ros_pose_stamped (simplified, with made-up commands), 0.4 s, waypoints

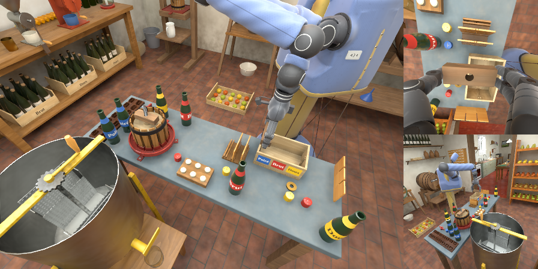R 438 -570 229, 0 0 -100, -84 55 0, 105, tips 0 -66 177, 15 61 178, -15 60 178. Base. Camera 919 -941 824, -65 12 -75, 18 98 1
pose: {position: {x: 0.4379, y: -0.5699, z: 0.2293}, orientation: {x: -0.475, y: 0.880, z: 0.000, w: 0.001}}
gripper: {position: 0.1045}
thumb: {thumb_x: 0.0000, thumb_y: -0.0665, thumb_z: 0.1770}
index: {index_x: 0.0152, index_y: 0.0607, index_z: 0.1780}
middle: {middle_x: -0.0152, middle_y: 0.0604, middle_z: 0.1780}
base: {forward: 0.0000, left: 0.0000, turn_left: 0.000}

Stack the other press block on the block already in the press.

pose: {position: {x: 0.3767, y: -0.7069, z: 0.2591}, orientation: {x: -0.475, y: 0.880, z: -0.002, w: 0.000}}
gripper: {position: 0.0896}
thumb: {thumb_x: 0.0000, thumb_y: -0.0504, thumb_z: 0.1773}
index: {index_x: 0.0152, index_y: 0.0468, index_z: 0.1780}
middle: {middle_x: -0.0152, middle_y: 0.0465, middle_z: 0.1780}
base: {forward: 0.0000, left: -0.0001, turn_left: 0.000}
